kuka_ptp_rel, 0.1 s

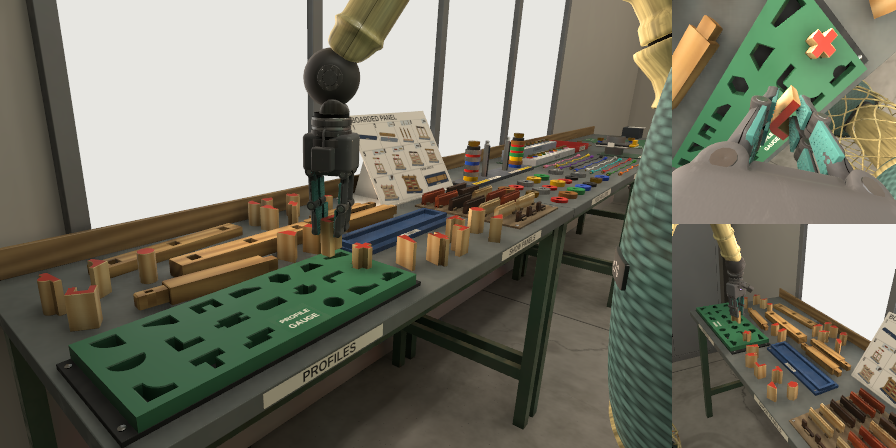R joints 155 3 10 124 -14 -32 -75, 595 -161 131, 0 -1 -100, -100 -7 0, 25. Torso joints 549. Base. Camera 300 518 354, 37 -88 -29, -92 -39 1

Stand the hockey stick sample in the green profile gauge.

PTP_REL {A1 -0.16, A2 -0.06, A3 0.09, A4 -0.20, A5 0.05, A6 -0.06, A7 0.04}
GRIP(15.2)
